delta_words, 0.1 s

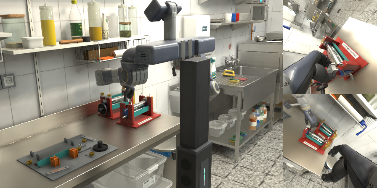R 250 408 1990, 0 100 0, -76 0 65, 70, tips 15 4 124, 24 89 126, 6 89 125, -10 41 65, -22 39 59. L -115 568 1993, -27 95 15, -63 -5 -78, 24, tips 17 -28 125, 21 -67 127, 3 -67 129, -12 -74 122, -28 -76 109. Base. Camera 768, -1 26 97, 100 3 0

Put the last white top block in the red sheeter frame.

R left 1 up 1 near 1 tipaway 0 open 1t500500500r500500499l500500500 L left 1 down 8 tipaway 0 close 15t501477493i500513497m501508498r500500500l501500500 B500500500
